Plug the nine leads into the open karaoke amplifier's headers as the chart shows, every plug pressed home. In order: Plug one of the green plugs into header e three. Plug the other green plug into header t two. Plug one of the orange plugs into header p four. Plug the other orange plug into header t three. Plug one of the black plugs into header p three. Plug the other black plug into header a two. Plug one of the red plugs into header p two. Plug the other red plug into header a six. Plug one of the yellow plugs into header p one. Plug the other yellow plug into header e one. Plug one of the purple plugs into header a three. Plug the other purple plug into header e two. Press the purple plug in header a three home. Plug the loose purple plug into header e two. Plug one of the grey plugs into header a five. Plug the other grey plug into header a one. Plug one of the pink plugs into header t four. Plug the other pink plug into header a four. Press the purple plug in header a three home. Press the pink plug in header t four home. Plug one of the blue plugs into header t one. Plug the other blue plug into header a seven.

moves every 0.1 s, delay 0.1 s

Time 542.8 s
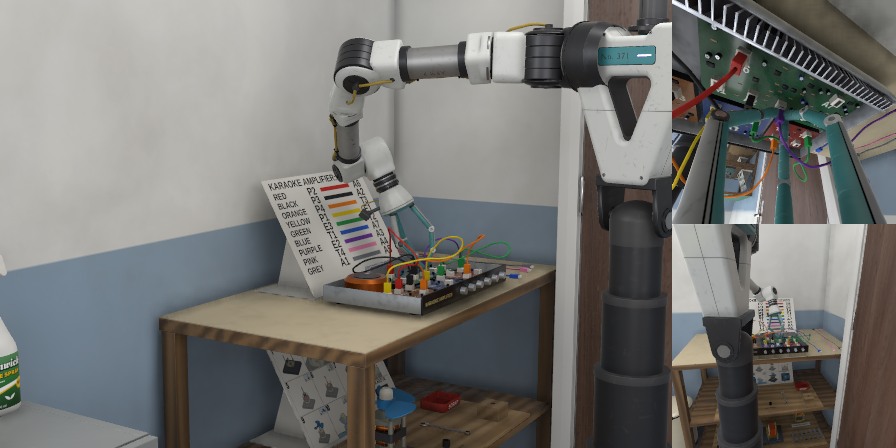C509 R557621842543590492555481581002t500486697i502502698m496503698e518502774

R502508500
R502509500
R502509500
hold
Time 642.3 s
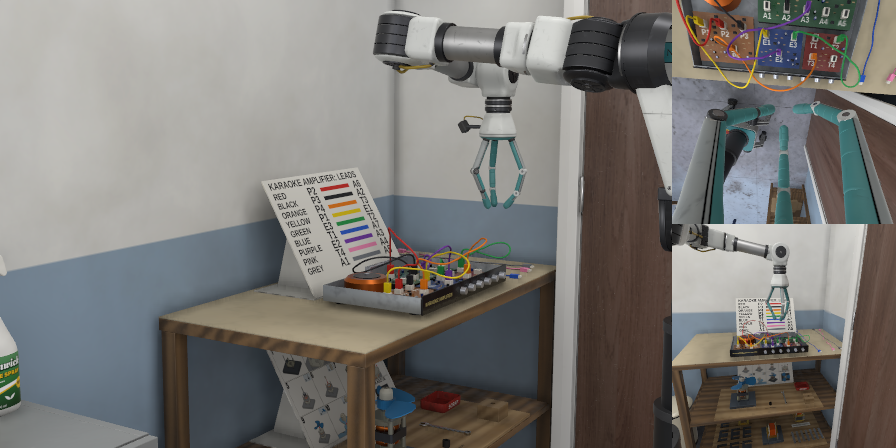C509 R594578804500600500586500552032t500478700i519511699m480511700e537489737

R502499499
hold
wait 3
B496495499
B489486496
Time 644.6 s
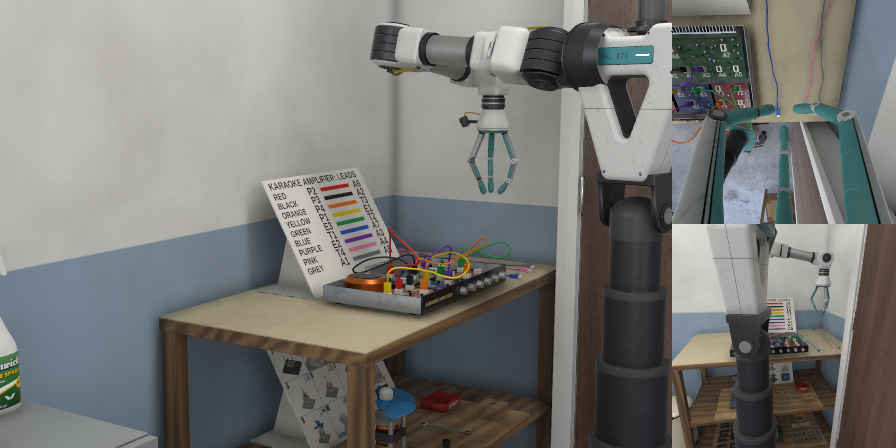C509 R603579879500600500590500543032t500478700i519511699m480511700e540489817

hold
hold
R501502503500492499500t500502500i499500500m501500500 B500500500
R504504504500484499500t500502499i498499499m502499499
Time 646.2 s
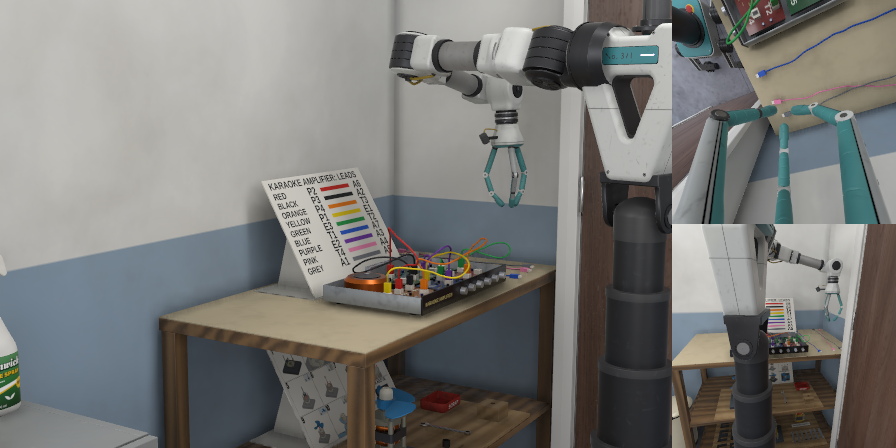C509 R616589886505600496483505598025t500481699i516510699m484510699e550495828

R523527512496452500500
R524533512496453501500
R524543510496460500500
R522552507497470500500
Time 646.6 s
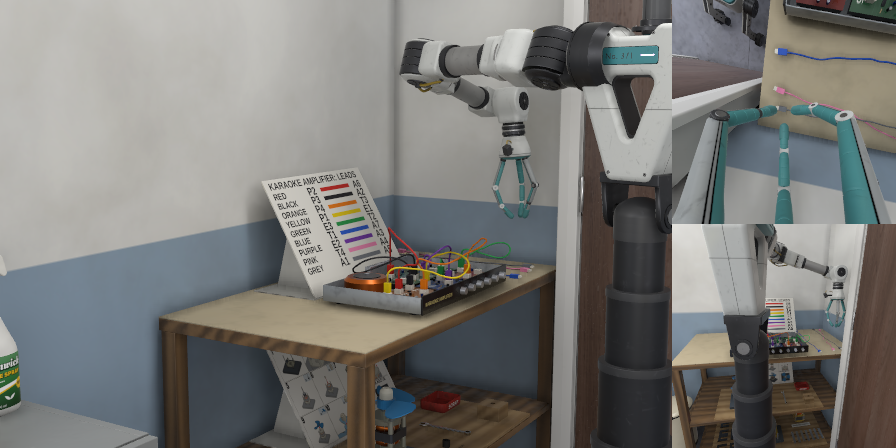C509 R624598891508600494435510576025t500481699i516510699m484510699e557500834

R516555503498482500500
R509551500
R504540498
R501529498
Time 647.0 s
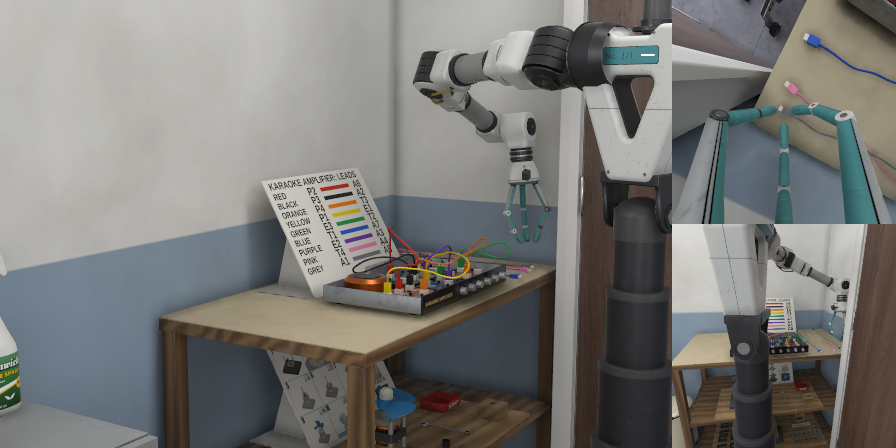C509 R630615893509599493417512555025t500481699i516510699m484510699e565506839

R500517498
hold
hold
hold
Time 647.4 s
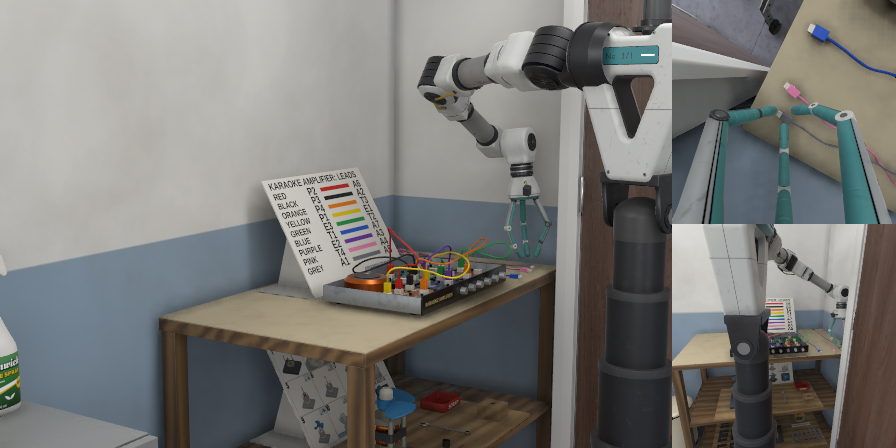C509 R630623893509599493417511555025t500481699i516510699m484510699e568509840

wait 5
R499498498
hold
hold
R500498498
hold
hold
R499502503500500499500t500502500i498499500m502499500
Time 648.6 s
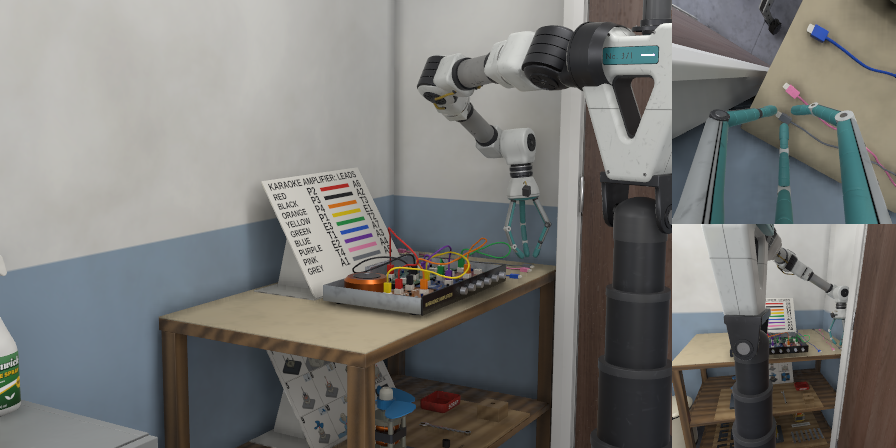C509 R630623892509599493417511555025t500481699i516510699m484510699e568509840

R498506508500501498500t500504499i495497499m505497499
R497510512500502497500t500501500i499499500m502499500
R498511512499502497500m499500500
R499511508
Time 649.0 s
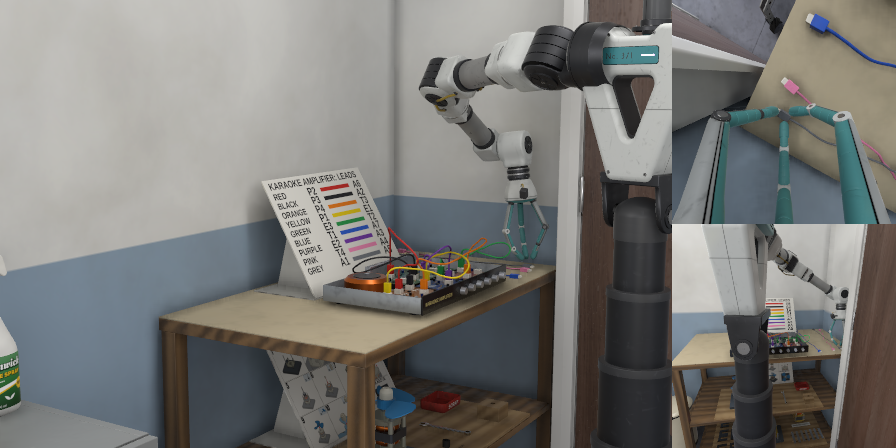C509 R629626895511599493418513556019t500483699i514508699m487508699e569510841

R499511503t500499500
R500509500
R500507499
hold
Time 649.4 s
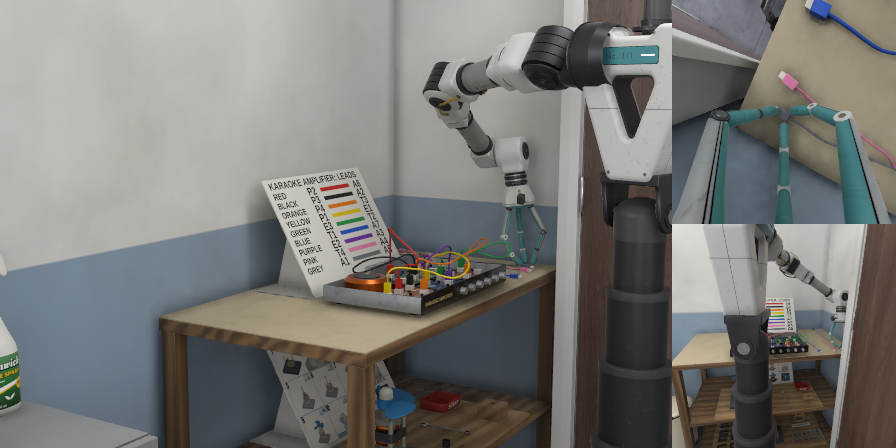C509 R629630897512599492419515556022t500482699i515508699m485509699e571513842

R500501498
hold
Rt500499500i499499500m502499500
Ri497498500m504498500
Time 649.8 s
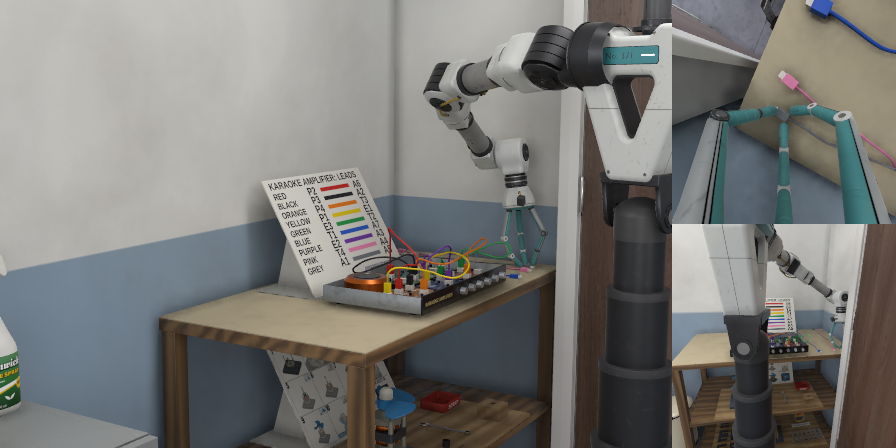C509 R629630897513599492419515556022t500482699i515508699m485509699e572513842

hold
Ri501500500m500501500
Rt500504499i496498498m504498498
hold
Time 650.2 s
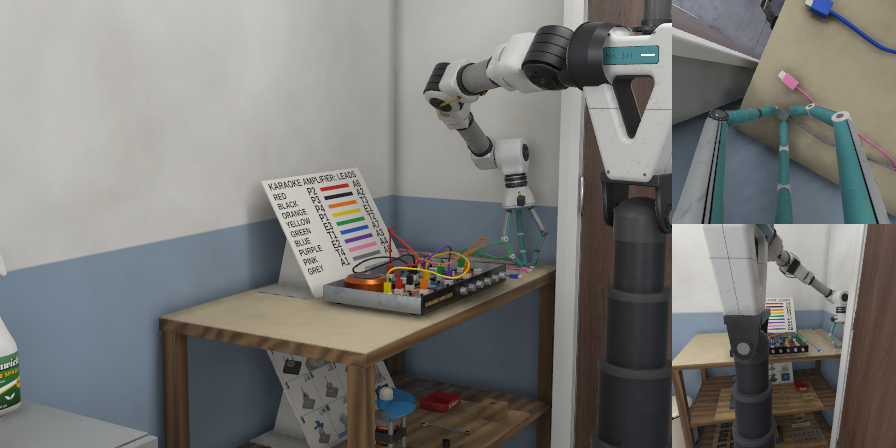C509 R629630897513599492419515556020t500481699i513507699m487508699e572513842

Ri496498499
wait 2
R499496499t500506499i494497498m507496498
R499493499
R500489499i493497498m508496498
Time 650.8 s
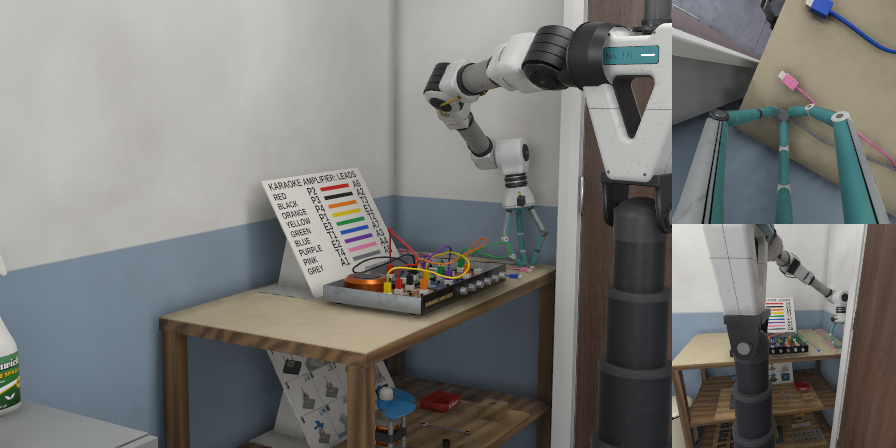C509 R629630897513599492419515556017t500482699i512506698m488507699e572513842

R501487498t500502499i494498498m507497498
R501484498
R501484498
R500487498
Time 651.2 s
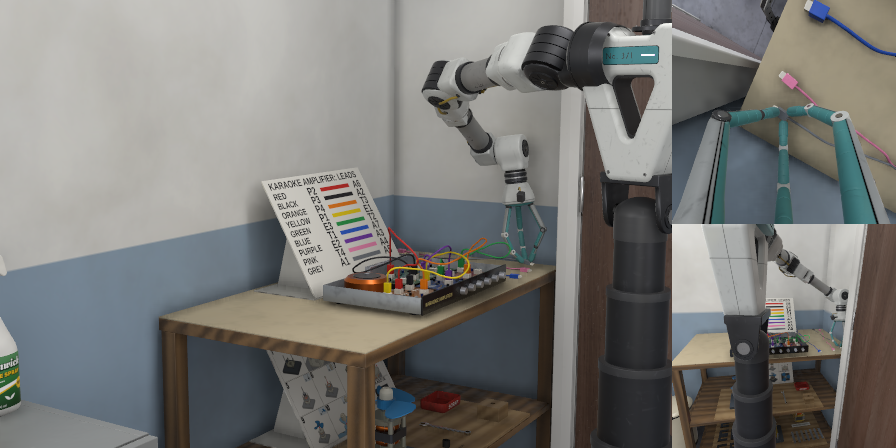C509 R629627897512599492419515556014t500486698i511505698m488506699e570512841

hold
hold
hold
hold
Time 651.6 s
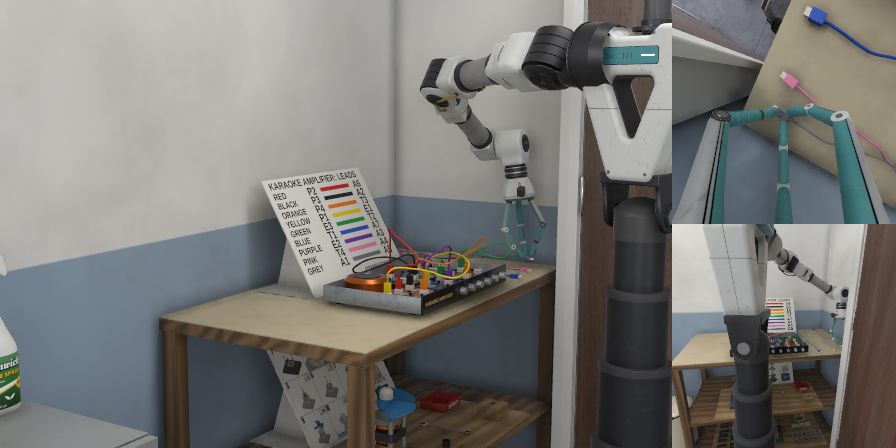C509 R629624897512599492419515556014t500486698i511505698m488506699e569510841

R500490493500501499500
R499482485500502499500
R496479469501504499500
R494482453501506500500
R496486438501509500500
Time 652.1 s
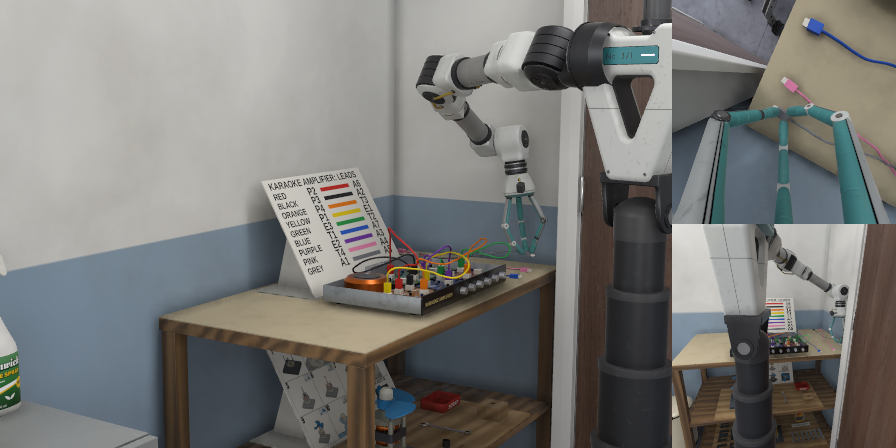C509 R629621894513599492420515558014t500486698i511505698m488506699e566508839

R500488430501512499500
R506488426501515499500
R512488426502518498500
R518486428502523498500
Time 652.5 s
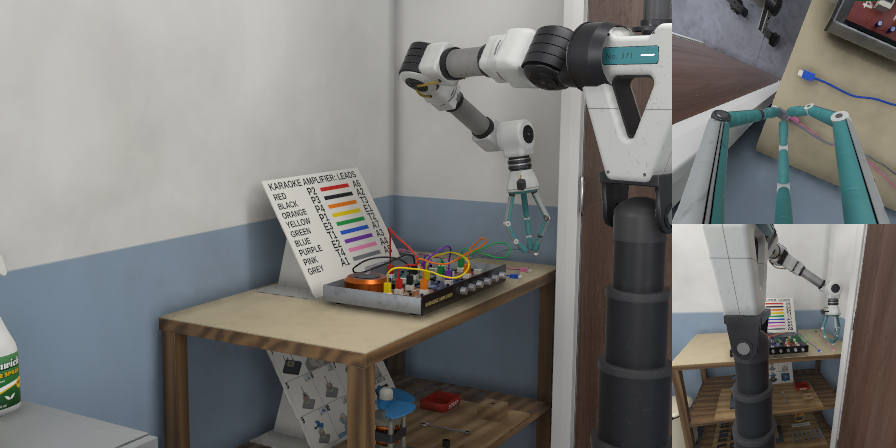C509 R628617873513599493427514567014t500486698i511505698m488506699e556500833

R520486432503529497500
R519486442503534497500i493498498m508497497
R515487454504537498500
R508488470505539498500
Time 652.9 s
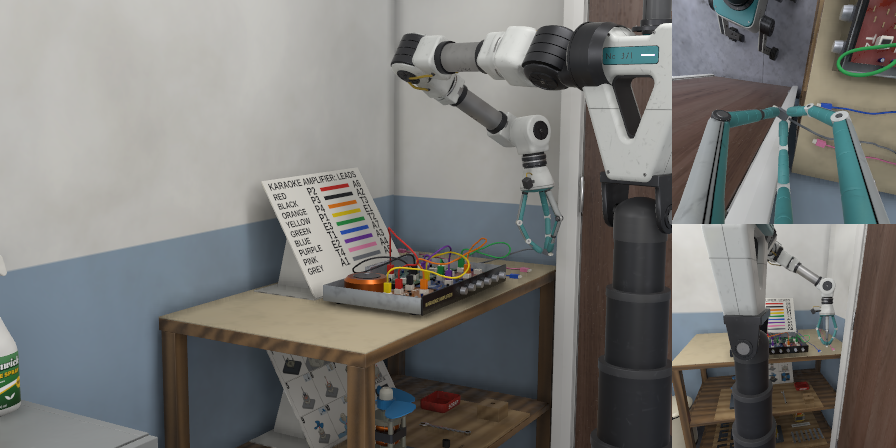C509 R633613851513599493451513586014t500486698i511505698m488506699e551496829

R501488484505540498500
R493489497505540499500
R488489506505539499500
R484490512505539500500
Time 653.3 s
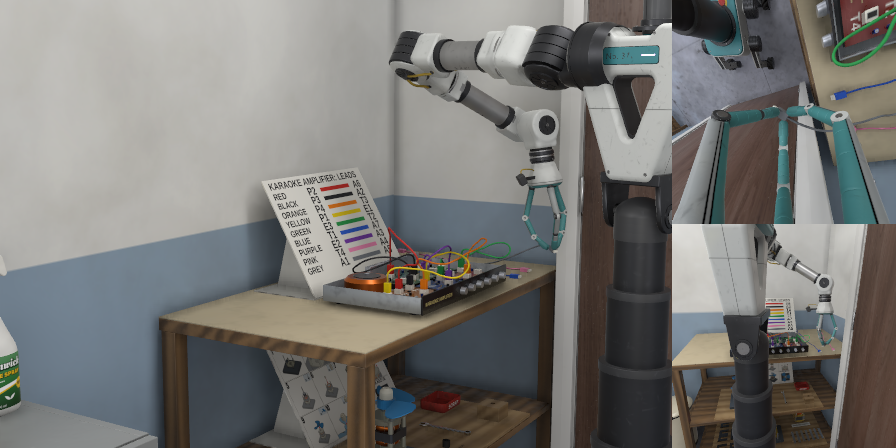C509 R634609844512599493493508599014t500486698i511505698m489506698e550495828

R481490517505539500500
R478490519505540500500
R476490521506540500500t500503499i492497497m509496497
R474491522506540501500t500504499i491496497m510495496
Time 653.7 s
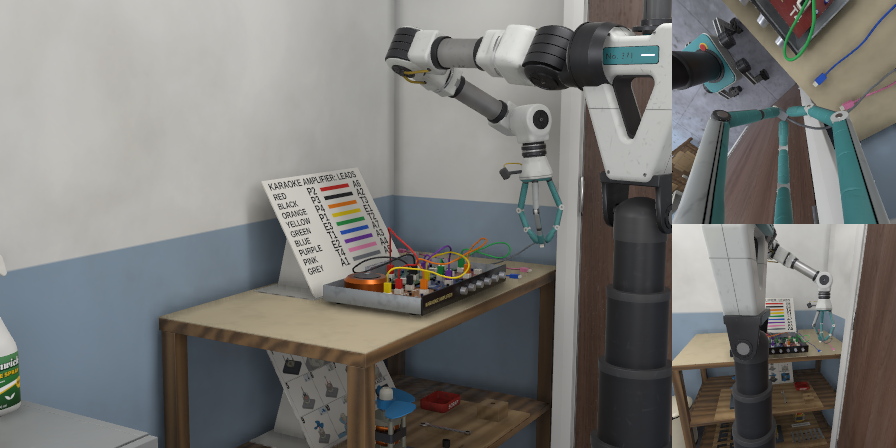C509 R628606849510599494536503593014t500486698i511505698m489506698e548493826

R473491522506540502500i490496497
R470492521506540504500
R468493521506539505500
R465494521505539506500t500505499
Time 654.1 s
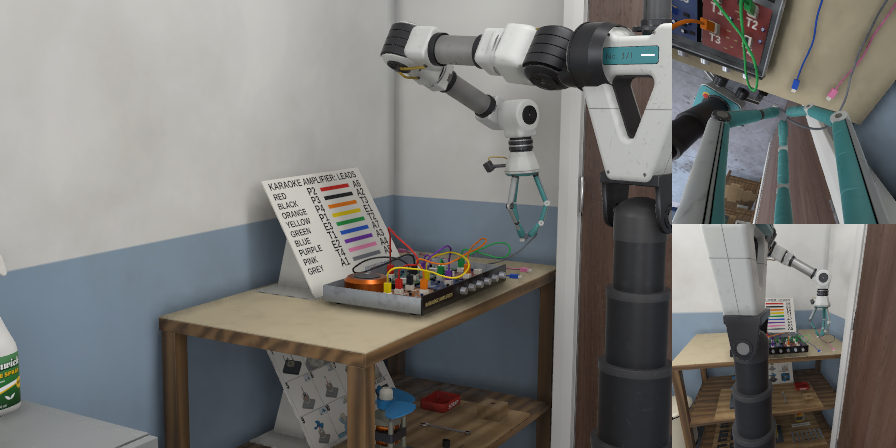C509 R619604857506600496573498568013t500485698i511504698m489505698e545490823

R463495520505539507500
R460496520505539509500
R457498519505539510500m511496496
R454499518504538512500
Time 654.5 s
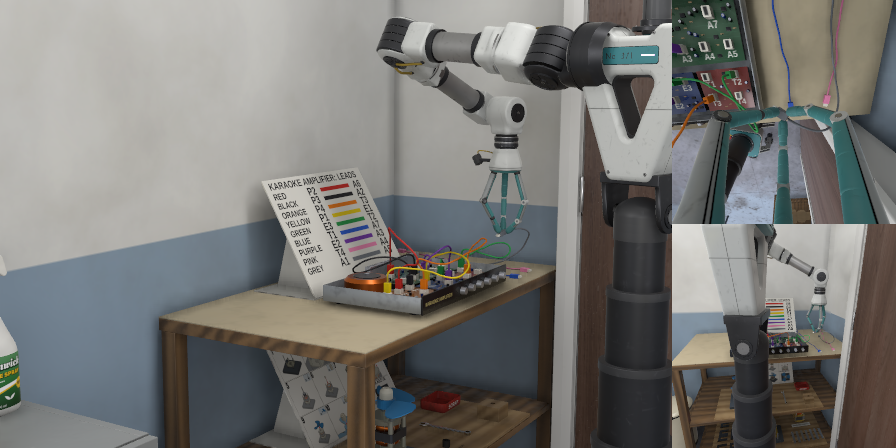C509 R607602865498600501595501531013t500486698i511504698m488505698e542488820

R451500516503537513500
R448501513502537514500
R445502509502536515500
R441504502502533516500
